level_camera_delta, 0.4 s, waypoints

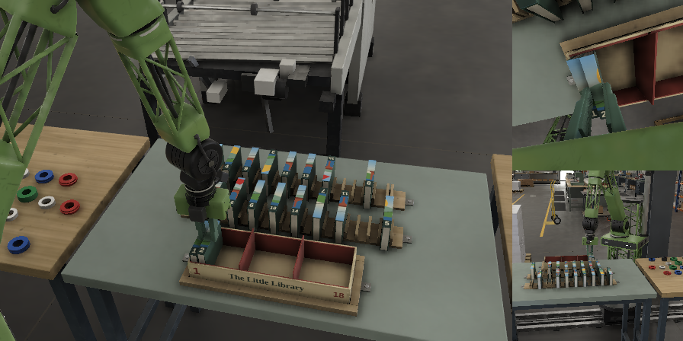R -156 854 863, 2 100 -1, 97 -2 -26, 18. Base. Camera 933, -3 61 79, 100 6 0

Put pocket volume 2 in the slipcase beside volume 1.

R500499500500500500515 B500500500
